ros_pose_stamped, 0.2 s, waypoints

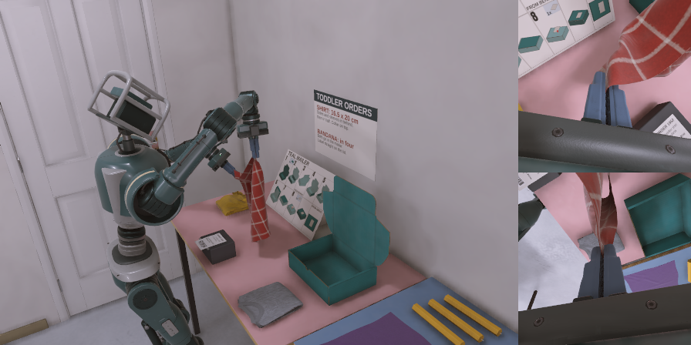R 467 -83 450, -4 -19 -98, 98 -19 0, 2. L 462 137 289, 54 -49 -69, -71 -70 -6, 2. Base. Camera -146 -1478 1055, 37 83 -41, 90 -44 -8
right_pose: {position: {x: 0.4670, y: -0.0827, z: 0.4503}, orientation: {x: 0.768, y: 0.633, z: -0.077, w: 0.063}}
right_gripper: {position: 0.0017}
left_pose: {position: {x: 0.4619, y: 0.1369, z: 0.2892}, orientation: {x: 0.842, y: -0.368, z: 0.374, w: 0.125}}
left_gripper: {position: 0.0018}
base: {forward: 0.0000, left: 0.0000, turn_left: 0.000}

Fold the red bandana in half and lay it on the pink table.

right_pose: {position: {x: 0.4624, y: -0.0964, z: 0.4333}, orientation: {x: 0.754, y: 0.653, z: -0.060, w: 0.052}}
right_gripper: {position: 0.0002}
left_pose: {position: {x: 0.4591, y: 0.1456, z: 0.3086}, orientation: {x: 0.824, y: -0.471, z: 0.294, w: 0.110}}
left_gripper: {position: 0.0000}
base: {forward: 0.0000, left: -0.0001, turn_left: 0.000}
